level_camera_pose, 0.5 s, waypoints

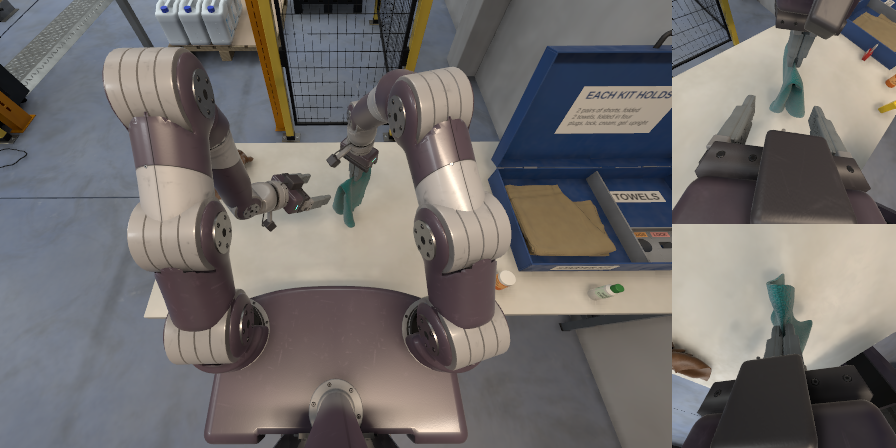R 60 641 505, -1 100 5, 76 4 -65, 6. L -56 601 424, 62 57 53, 64 3 -77, 78. Base. Head 0 62. Camera 1662, 0 88 47, 100 0 0
R515660376499600505576504435006 L486650356562557553564503423078 B500500500 E500500

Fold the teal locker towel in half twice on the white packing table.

R514660376499600504565504424006 L489650357565553555564501423081
